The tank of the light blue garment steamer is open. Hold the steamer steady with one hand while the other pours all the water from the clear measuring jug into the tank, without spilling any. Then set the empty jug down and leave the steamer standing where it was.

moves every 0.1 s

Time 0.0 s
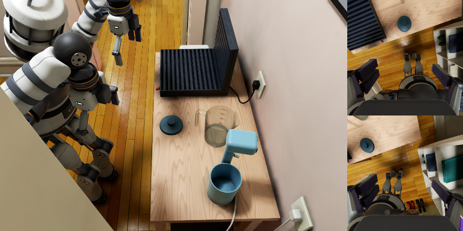C552 R453634350500600500470500405120e399607322 L464634420500600500470500405120e450604480

L500500500500500500460
L505503500499503500460
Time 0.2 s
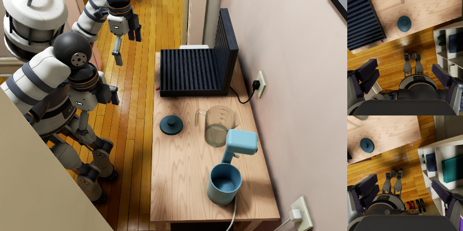C552 R453634350500600500470500405120e399607322 L465634420500600500469500405120e450604480

L513509499498508501460
L523515499496514502500
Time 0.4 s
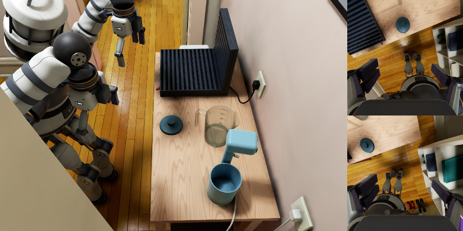C552 R453634350500600500470500405120e399607322 L468636419499600498462498407110e452606480

L531520499495519502460
L537525501493523501460
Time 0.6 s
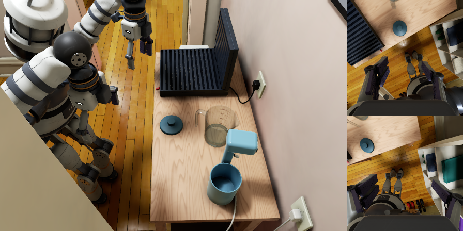C552 R453634350500600500470500405120e399607322 L475641419496600494449493414073e456609481

L543529502490527500460
L548532503488530500466e525534510
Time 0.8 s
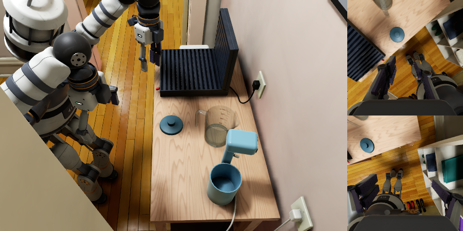C552 R453634350500600500470500405120e399607322 L484647420494599488433487427035e460615482

L550535505487531499500e524537509
L550537506486530497500e520536509
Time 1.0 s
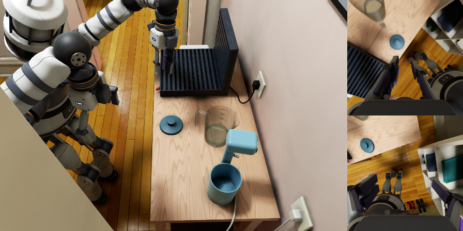C552 R453634350500600500470500405120e399607322 L495655420490597480418480446030e466623484

L548537507485529495500e516536509
L547538508484528493500
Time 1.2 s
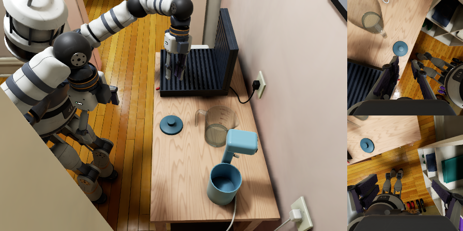C552 R453634350500600500470500405120e399607322 L505662421487595471408477467030e469630485

L546541509484528491500
L543543508485527489500
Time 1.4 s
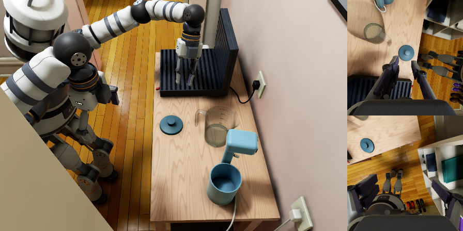C552 R453634350500600500470500405120e399607322 L514671423486592463403480489030e472637486

L540545506485527487500
L535544502485526486500
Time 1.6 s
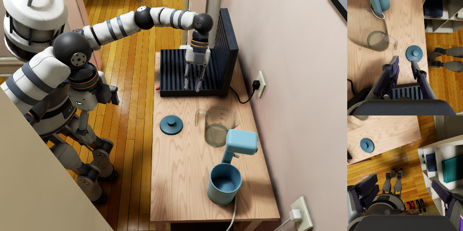C552 R453634350500600500470500405120e399607322 L522681424485588456401488509030e474644485

L531543499486525485500
L524540495487522486500
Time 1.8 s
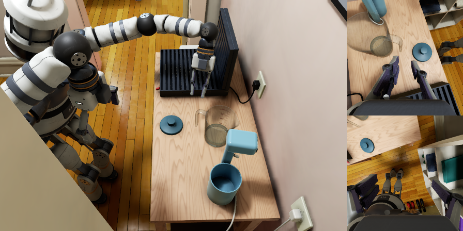C552 R453634350500600500470500405120e399607322 L528689424485585449404500528030e476650483

L517534492489518488500
L511527490491514490500
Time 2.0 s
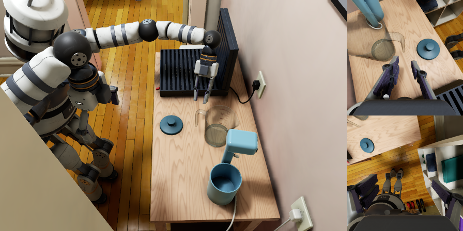C552 R453634350500600500470500405120e399607322 L531696422484582445408509539030e477655480

L507520490493510492500
L504513493496506495500
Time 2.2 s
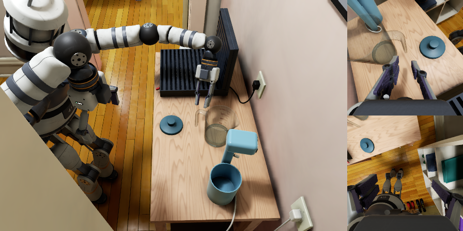C552 R453634350500600500470500405120e399607322 L532700420484580442412515545030e478658478

hold
hold
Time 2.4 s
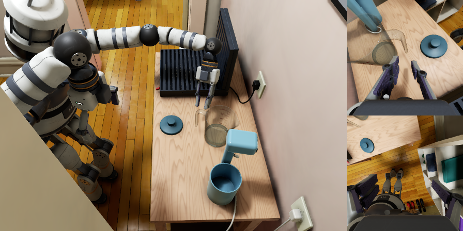C552 R453634350500600500470500405120e399607322 L532701419485580442412516545030e478659477

L500499500500500499500
hold
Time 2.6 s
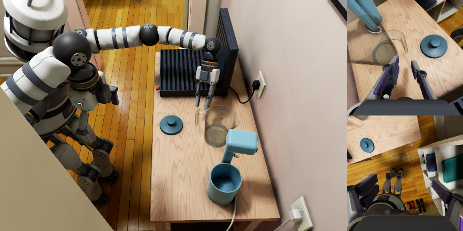C552 R453634350500600500470500405120e399607322 L532701419485580442413517546030e478659478

hold
L497504492501500502500
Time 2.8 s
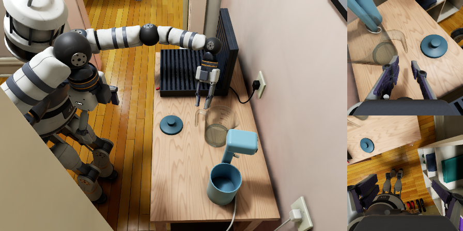C552 R453634350500600500470500405120e400607322 L532701419485580442413517545030e478659478

L493508483502500505500
L490513477503500506500
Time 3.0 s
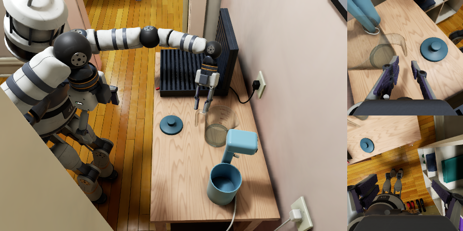C552 R453634350500600500470500405120e400607322 L530703415482580443412512546030e478659475

L489517476503500506500
L489518477502500505500
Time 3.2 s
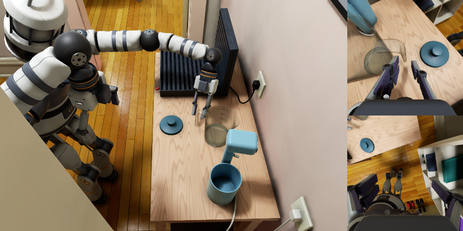C552 R453634350500600500470500405120e400607322 L527707410478581445412507546030e479660471

L491517479502500504500e500512484
L493513483e501510488
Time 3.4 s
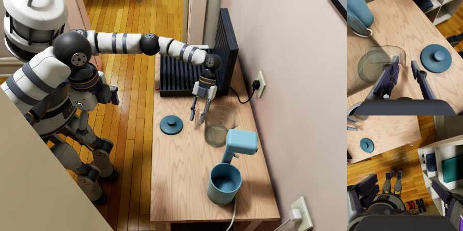C552 R453634350500600500470500405120e400607322 L526710406476581446412505546030e479662467

L495510487500500501469
L498505492
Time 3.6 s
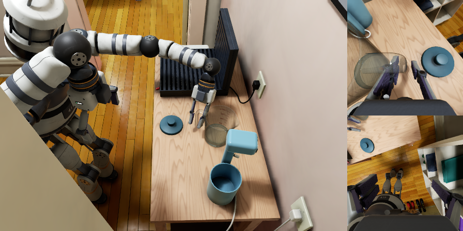C552 R453634350500600500470500405120e399607322 L525711404476581446412504546030e479664466

L501503497
hold
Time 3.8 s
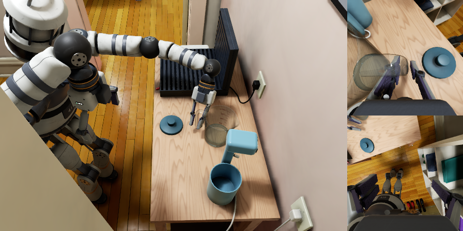C552 R453634350500600500470500405120e399607322 L525712403476581446412504546015e479664464

hold
L500500500
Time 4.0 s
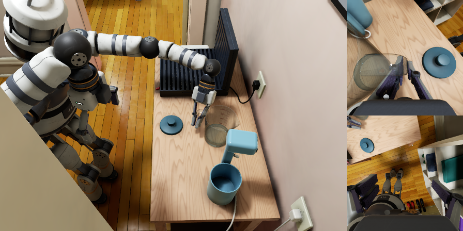C552 R453634350500600500470500405120e399607322 L525712403476581446412505546009e479664464

hold
hold
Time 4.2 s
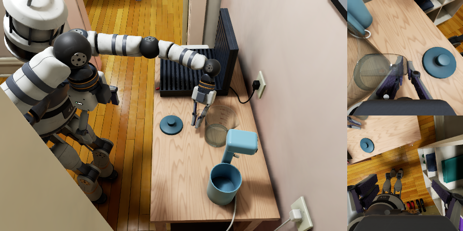C552 R453634350500600500470500405120e399607322 L525712403476581446412505546009e479664465

hold
hold
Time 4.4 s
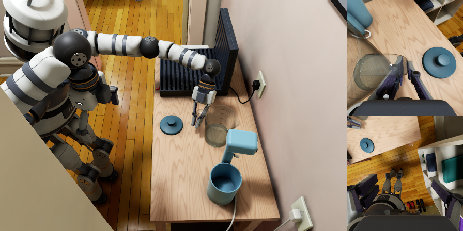C552 R453634350500600500470500405120e399607322 L525712403476581446412505546009e479664465

R500500500500500500460 L498491498
R501500500500501500460 L495482493500499500500
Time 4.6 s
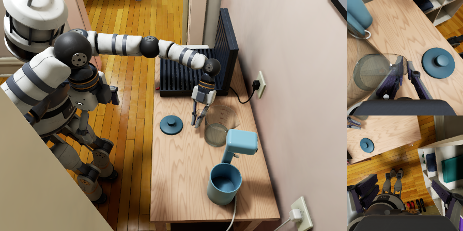C552 R453634350500600500470500405120e399607322 L524710402475581446411504546009e479664465

R503501498499502498460 L488477482500496500500
R507503496498504497500 L481478472500493499500
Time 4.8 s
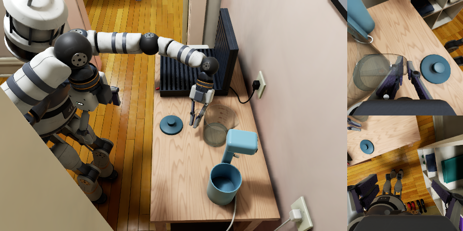C552 R454634349502600499468500405120e399607322 L521706398477581446410503543009e479661467

R511504495498505495500 L473482462499489499500
R514505494497507494460 L469485454498485499500e499492513
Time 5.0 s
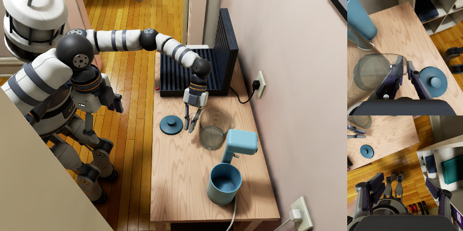C552 R457635348505600497464499407087e399607322 L515703390483582445406503534009e479659470

R514505493496508493460 L468491450498482499500
R515505493496508493460 L468493448498481499500
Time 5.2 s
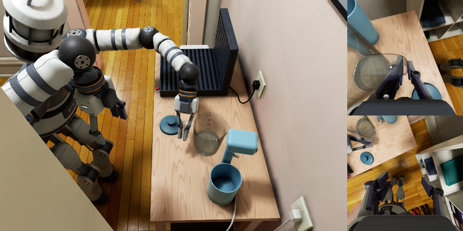C552 R460636346509599494458498409080e399606322 L508701379491581443402504521009e478657470

R515506493496508493460e502502499 L468496448499480499500
R516506493496509493460 L470496447499480499500
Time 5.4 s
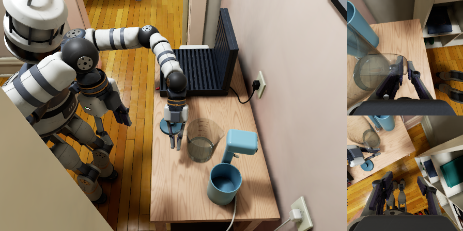C552 R463638345513599490453497412048e400607322 L502701368499582442400504506009e478653467

R516506492497509493470 L471498446499480499500e495480462
R516505492496509492500e504504498 L471499446499480499500e491481454
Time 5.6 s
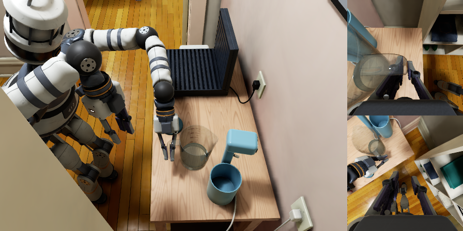C552 R466639344516598487448498415031e400607322 L497701360506581442400503495009e477649459

R516505493496508492500e506506497 L473501448499480498500e487483449
R515505493496508493500e505504498 L475502449499481498500
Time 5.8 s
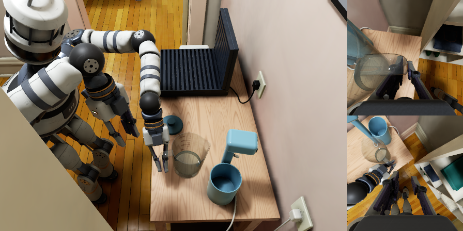C552 R470640341521596482441498419031e402608322 L489701347516582444403504477009e474645448

R514505493497507494500 L478504453499483498500
R512504494497506494500 L480506458499486498500
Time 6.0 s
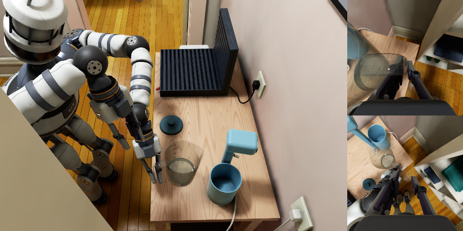C552 R473641340524595479437499422031e403608322 L485703337523581447406503466009e470644437

R510504496498505495500 L482509465499490498500
R508503497498505496500e504504499 L484510471500493498500
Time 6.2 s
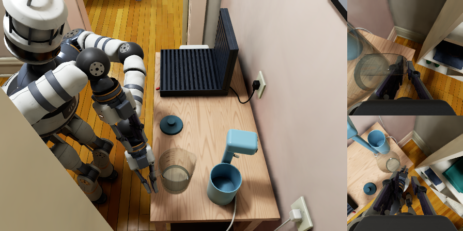C552 R475642339526594476434500425031e403608322 L481705331526581448409504460009e465644428

R505502498e506506498 L488513479500496498500
R503501499499502499500e504505498 L491515486
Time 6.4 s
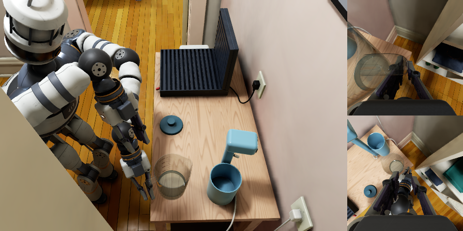C552 R476642338527593475433500426031e404610322 L478708327528581449410504457009e461646423

Re502502499 L495513493
L497511497
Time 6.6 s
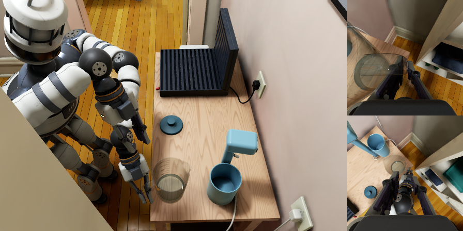C552 R476642339527593474432500427031e405610321 L477711325528581448410504457009e460648421

hold
L500502500
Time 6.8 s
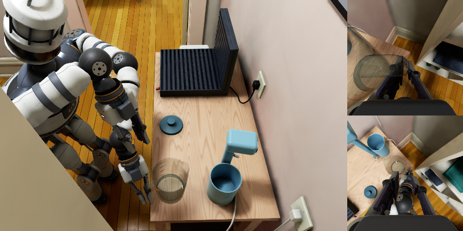C552 R476642339527593474432500427031e405610321 L477712325529581448410505457009e460648420

hold
hold
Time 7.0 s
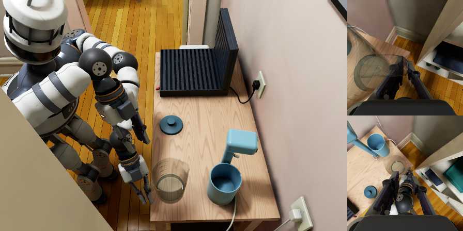C552 R476642339527593474432500427031e405610321 L477712325529581448410505458009e460648420

L500499500500500500500
hold
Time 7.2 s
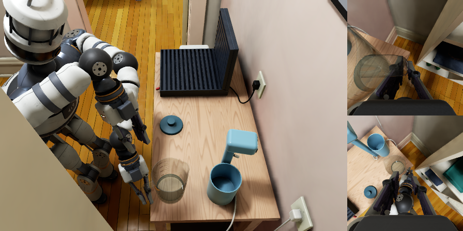C552 R476642339527593474432500427031e405610321 L477712325529581448410505458009e460648420

hold
hold
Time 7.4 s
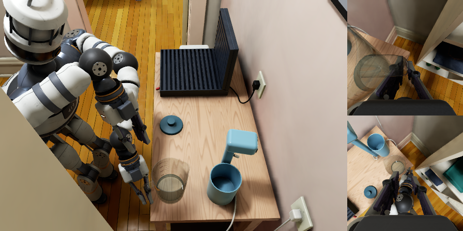C552 R476642339527593474432500427031e405610321 L477712325529581448410505457009e460648420

L500500500500500500522
hold
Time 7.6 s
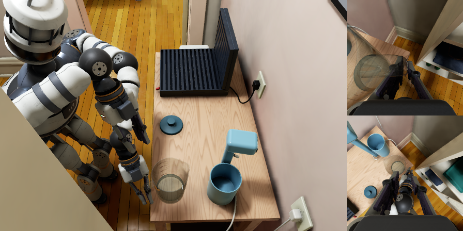C552 R476642339527593474432500427031e405610321 L477712325529581448410505457009e460648420

hold
hold
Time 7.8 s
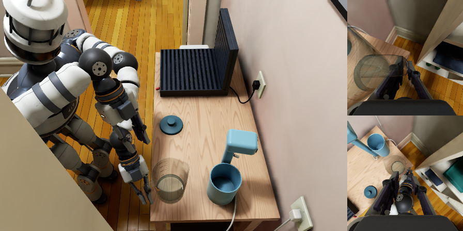C552 R476642339527593474432500427031e405610321 L477712325529581448410505457011e460648420

hold
hold
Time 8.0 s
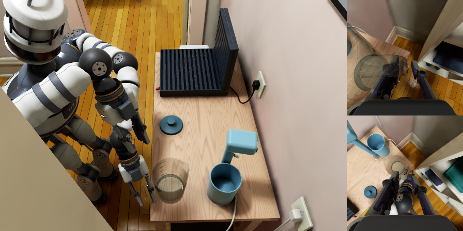C552 R476642339527593474432500427031e405610321 L477712325529581448410505457031e460648420

hold
hold
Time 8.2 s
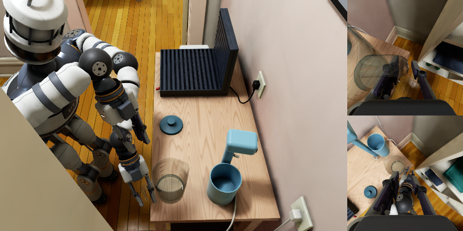C552 R476642339527593474432500427031e405610321 L477712325529581448410505457031e460648420

L498498503
R500501500 L494494509
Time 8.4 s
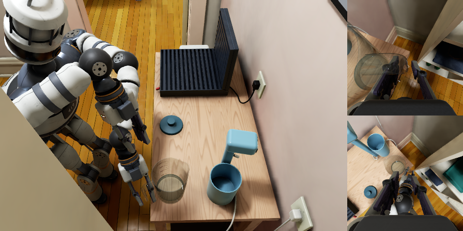C552 R476642338527593474432500427031e405610321 L476711326529581448410505457031e460648421

R500505499499501500500 L489489518500499501500
R500513498497502499500 L486485528499499501500
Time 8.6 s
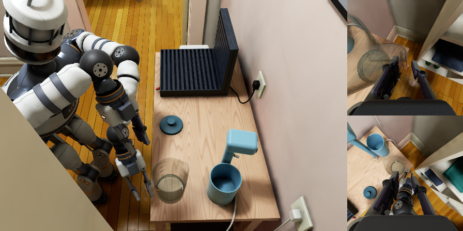C552 R476644338527592473431499427031e405610321 L474709330529580448410504457031e461644424

R499522497494503499500 L486484538497499503500e516475539
R497534496491505499500 L489484549492498506500e522480554
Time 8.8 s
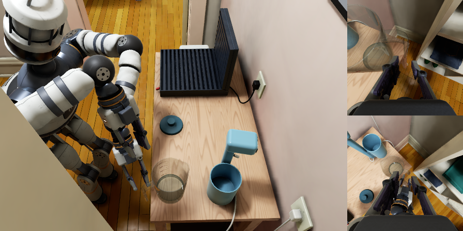C552 R476649337527591468430496429031e405611321 L471705339528579445410501456031e465638431

R494543497490506499500e506509495 L495486556488496509500e524487566
R490549500489506498500e510515492 L506487559487493508500e520496571
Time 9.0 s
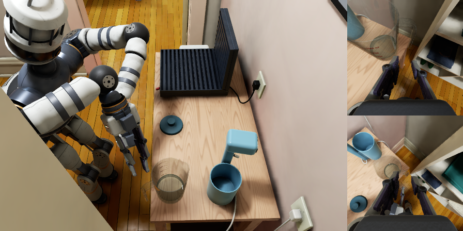C552 R474659337526588459426491433031e406613319 L471702351525575439412491453031e470635444

R485549503490505496500e510513493 L519486555489489504529e514502567
R483548506491504495500e508509497 L534486547491484498500
